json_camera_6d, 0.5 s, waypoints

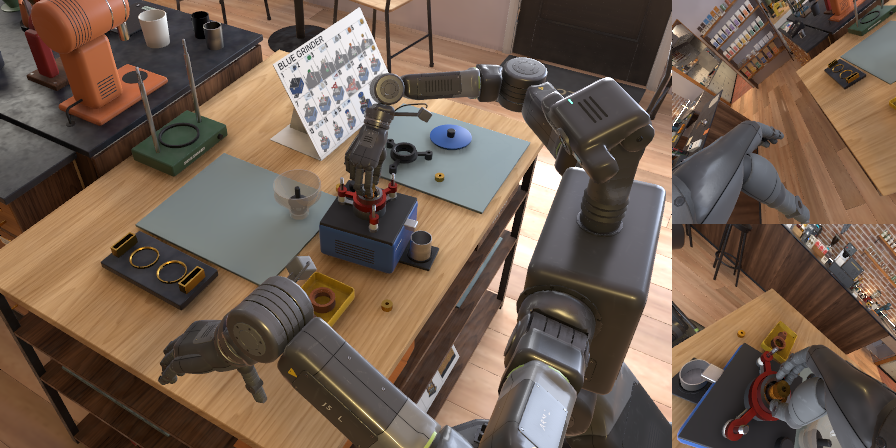R 80 -88 1507, 3 73 68, -48 61 -63, 29, tips 15 25 124, 24 69 125, 6 69 125, -10 41 65, -22 40 59. L -152 204 865, 2 73 68, 90 29 -34, 96, tips 15 12 123, 21 -106 124, 4 -106 125, -13 -107 122, -28 -104 102. Base. Camera 1142, -2 -73 -68
{"right": {"position": [0.080, -0.088, 1.507], "rotation": [0.876, 0.312, -0.369, -0.482, 0.606, -0.633], "gripper": 0.029, "thumb": [0.015, 0.025, 0.124], "index": [0.024, 0.069, 0.125], "middle": [0.006, 0.069, 0.125], "ring": [-0.010, 0.041, 0.065], "little": [-0.022, 0.040, 0.059]}, "left": {"position": [-0.152, 0.204, 0.865], "rotation": [0.442, -0.615, 0.653, 0.897, 0.286, -0.337], "gripper": 0.096, "thumb": [0.015, 0.012, 0.123], "index": [0.021, -0.106, 0.124], "middle": [0.004, -0.106, 0.125], "ring": [-0.013, -0.107, 0.122], "little": [-0.028, -0.104, 0.102]}, "base": [0.000, 0.000, 0.000]}

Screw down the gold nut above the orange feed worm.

{"right": {"position": [0.079, -0.087, 1.507], "rotation": [0.820, -0.402, 0.408, 0.572, 0.548, -0.610], "gripper": 0.029, "thumb": [0.015, 0.024, 0.125], "index": [0.024, 0.069, 0.125], "middle": [0.006, 0.069, 0.125], "ring": [-0.010, 0.041, 0.065], "little": [-0.021, 0.039, 0.058]}, "left": {"position": [-0.153, 0.205, 0.865], "rotation": [0.442, -0.616, 0.652, 0.897, 0.286, -0.337], "gripper": 0.096, "thumb": [0.015, 0.012, 0.123], "index": [0.021, -0.106, 0.124], "middle": [0.004, -0.106, 0.125], "ring": [-0.013, -0.107, 0.122], "little": [-0.028, -0.104, 0.102]}, "base": [0.000, 0.000, 0.000]}
